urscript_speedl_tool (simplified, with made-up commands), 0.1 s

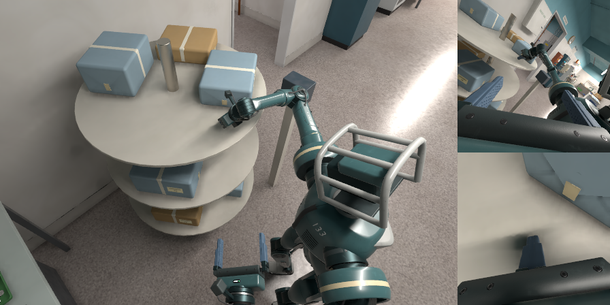R -24 851 805, -43 81 41, 70 1 71, 0. L 34 711 232, 4 7 100, 92 -40 0, 110. Camera 1266, 0 80 60, 100 0 0

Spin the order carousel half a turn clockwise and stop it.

right: speedl(in_tool([0.007, -0.235, 0.016, 0.02, -0.05, -0.01]), a=5)
right: rq_move(255)
left: speedl(in_tool([0.000, 0.000, 0.000, 0.00, 0.00, 0.00]), a=5)
left: rq_move(0)
